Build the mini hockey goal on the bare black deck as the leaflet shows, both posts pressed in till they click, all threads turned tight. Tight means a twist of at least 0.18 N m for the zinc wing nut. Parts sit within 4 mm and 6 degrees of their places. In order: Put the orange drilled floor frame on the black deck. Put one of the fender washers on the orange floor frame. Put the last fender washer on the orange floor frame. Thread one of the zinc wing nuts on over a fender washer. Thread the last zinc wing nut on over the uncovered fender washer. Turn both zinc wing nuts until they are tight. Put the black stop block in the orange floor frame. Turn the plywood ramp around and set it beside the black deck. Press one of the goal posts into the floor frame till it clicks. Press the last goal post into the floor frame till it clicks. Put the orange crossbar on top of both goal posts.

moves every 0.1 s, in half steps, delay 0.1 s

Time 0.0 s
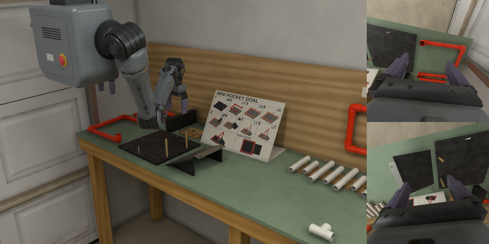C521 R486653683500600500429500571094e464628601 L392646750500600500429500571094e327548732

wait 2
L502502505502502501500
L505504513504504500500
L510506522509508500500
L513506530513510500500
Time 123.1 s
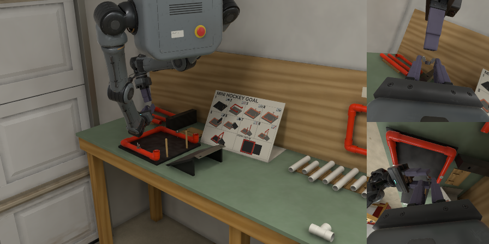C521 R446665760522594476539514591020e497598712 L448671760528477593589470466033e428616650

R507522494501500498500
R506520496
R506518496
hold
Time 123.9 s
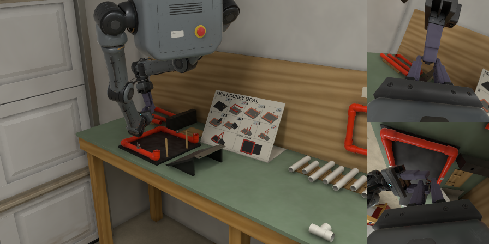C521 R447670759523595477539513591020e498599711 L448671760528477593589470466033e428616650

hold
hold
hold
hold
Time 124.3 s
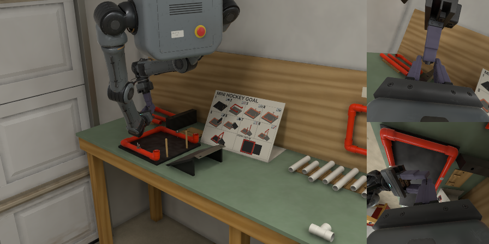C521 R448670759523595477539513591002e498599711 L448671760528477593589470466033e428616650

hold
L500500500498500499511
hold
L500500500500500500500
hold
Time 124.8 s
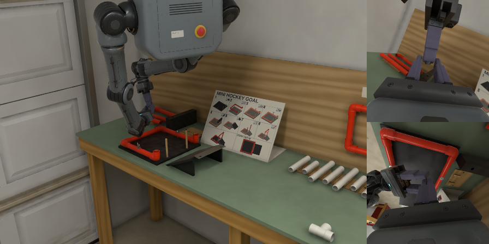C521 R447670759523594477539513591002e498599711 L448671760528477593589470466033e428616649

hold
hold
L498500495
L496502485
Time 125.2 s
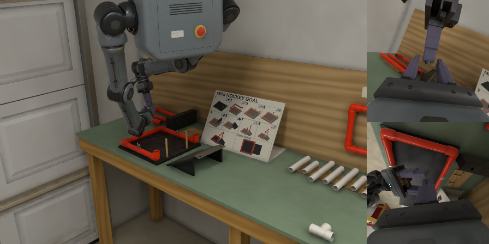C521 R447670759523595477539513591002e498599711 L448671760528477593589470466044e428616649

L493506477
L493508477
L495506482
L497502492
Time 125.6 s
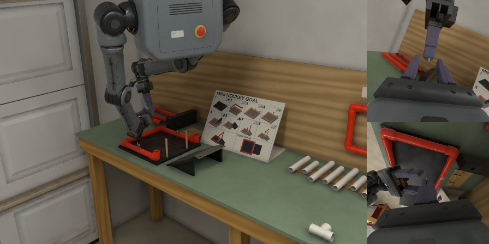C521 R447670759523595477539513591002e498599711 L446672755528477593589470466044e426617645

hold
hold
hold
hold
R502502501499496502500 L497502488
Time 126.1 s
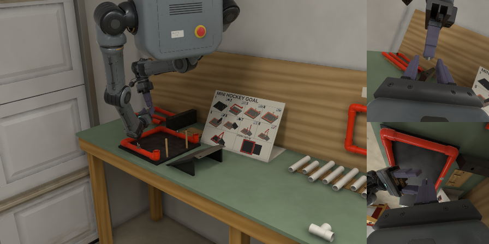C521 R447670759523595477539513591002e498599711 L446672755528477593589470466044e426618644

R504502500498490504500 L491506472
R508506497496480505500 L482512448
R510508498494472508500 L476512436497502497500
R514512498494462513500 L472496465485504484500
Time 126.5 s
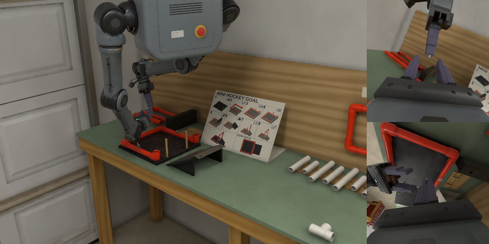C521 R449671759522595477528516595002e499601710 L443674747528477593589469466044e423619637

R519514498493452515500 L472476505474506470500
R522514501493446516500 L474474523467506461500e461498456
R522516499493442516500 L477486520463506457500e473496463
R524518496493440516500 L480492515459504455500e478496470
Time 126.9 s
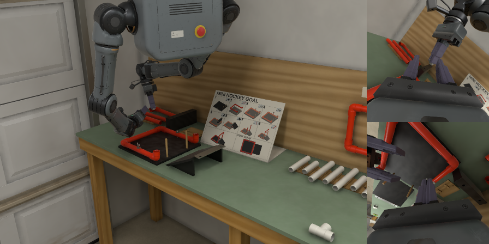C521 R453674759519596480489522597002e505605707 L437670747527490596577443472044e414620624

R523518497493442516500 L482496511459502455500e486496474
R522516499493442515500 L483498508461498456500
R523516497495440515500 L484500506461494456500
R523516497495440515500 L484502501461492456500
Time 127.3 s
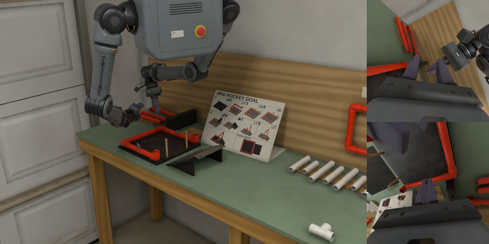C521 R458678758516597483445523580002e511610704 L434670749528510596551414495044e411619619

R523518497494440513500 L485502500461490456500
R522516499497440512500 L487504499461488456500
R523516497497440512500e520508496 L489502499460486458500
R523516497497440512500 L491504496460482458500
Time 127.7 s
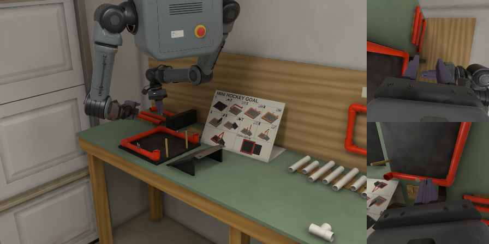C521 R462681758514598487416519550002e516613701 L431670749527527593523405521044e411620615

R521516498497440512500 L490504493462480458500
R521518497497440512500 L492506490461478460500
R523516497497440512500 L492504490463474461500
R522516499498440510500 L493504490462472463500
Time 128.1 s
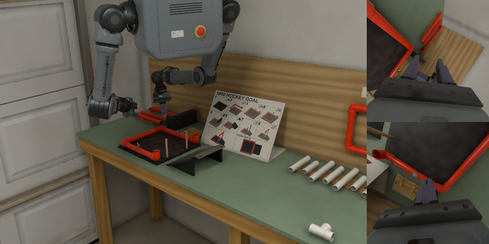C521 R468685757510599490400510500002e521615700 L428671747524548584483416552044e414620615

R523518497498440508500 L493506486462470463500e532506506
R522516499500440509500 L493506486463468465500
R523516497500440509500 L497508483463466465500
R521516497500438509500 L495506482464464468500
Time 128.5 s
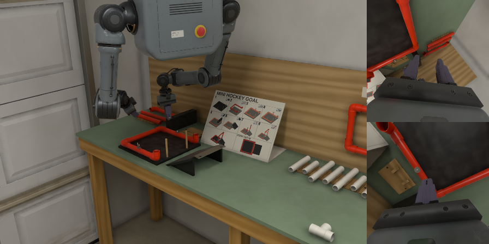C521 R473689757507600494411503455002e526616701 L427673744521564574448443564044e420621616

R521516498501438507500e534496522 L496506480465462471500
R523516497502440505500e537494526 L499508478465460471500
R524516500502440505500 L500508476466458473500
R521514498501442507500 L501508474467456476500
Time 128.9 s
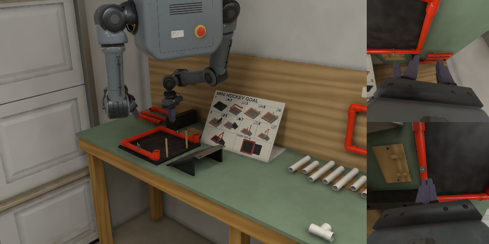C521 R478692756504600497441500419002e534615705 L427674739517578561420475555044e429622619

R519512498502448505500 L501508474466454478500
R516512499503456503500 L502508472467454481500
R513510500501466503500 L501508470468452483500
R509506500501478503500 L502510466470450484500
